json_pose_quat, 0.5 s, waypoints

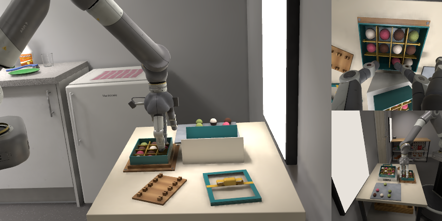R 586 -17 67, -2 -4 -100, 50 87 -5, 39, tips 0 -32 176, 30 124 157, 0 30 178, -30 124 157. Base. Camera 167 -1112 515, 36 89 -28, 91 -40 -9
{"arm": {"position": [0.586, -0.017, 0.067], "rotation": [0.005, -0.257, -0.966, 0.024], "gripper": 0.039, "thumb": [0.000, -0.032, 0.176], "index": [0.030, 0.124, 0.157], "middle": [0.000, 0.030, 0.178], "ring": [-0.030, 0.124, 0.157]}, "base": [0.000, 0.000, 0.000]}

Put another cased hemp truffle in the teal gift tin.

{"arm": {"position": [0.615, -0.009, 0.119], "rotation": [-0.001, -0.182, -0.983, 0.016], "gripper": 0.040, "middle": [0.000, 0.031, 0.178]}}
